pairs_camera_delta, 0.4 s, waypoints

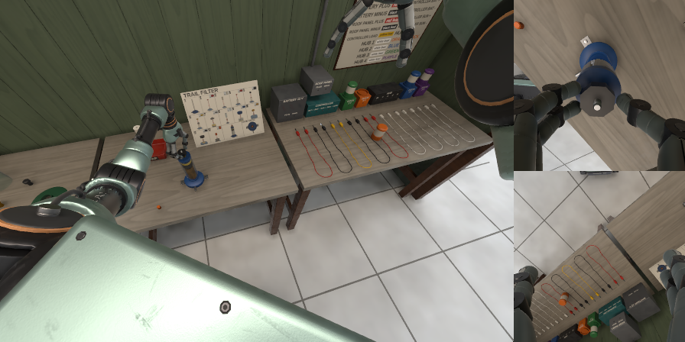R 228 -249 420, 0 59 81, -93 -30 22, 126, tips 0 -75 146, 12 74 147, -12 74 147. L -323 -86 851, 0 58 81, 33 -77 55, 36, tips 0 27 145, 12 -27 147, -12 -26 147. Base. Camera 865, 0 -58 -81

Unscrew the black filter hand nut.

R: position x=+0 y=+0 z=+0 | L: position x=+1 y=+2 z=-1 rotation rx=-0.1 ry=+24.9 rz=+34.5 grip=+7 thumb thumb_x=+0 thumb_y=+3 thumb_z=+1 index index_x=+0 index_y=-2 index_z=+0 middle middle_x=+0 middle_y=-3 middle_z=+0 | base forward=+0 left=+0 turn_left=+0.0
